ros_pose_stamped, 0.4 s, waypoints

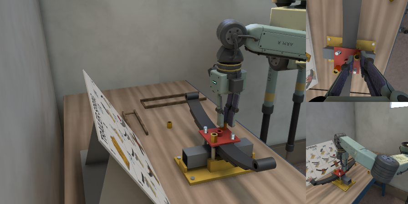R 694 134 135, 0 0 -100, -98 18 -1, 17. Base. Camera 1268 666 515, -49 -78 -39, -84 54 -3
pose: {position: {x: 0.6944, y: 0.1339, z: 0.1347}, orientation: {x: -0.639, y: 0.769, z: -0.003, w: 0.001}}
gripper: {position: 0.0166}
base: {forward: 0.0000, left: 0.0000, turn_left: 0.000}

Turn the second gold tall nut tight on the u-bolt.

pose: {position: {x: 0.6953, y: 0.1337, z: 0.1347}, orientation: {x: -0.535, y: 0.845, z: -0.002, w: 0.000}}
gripper: {position: 0.0097}
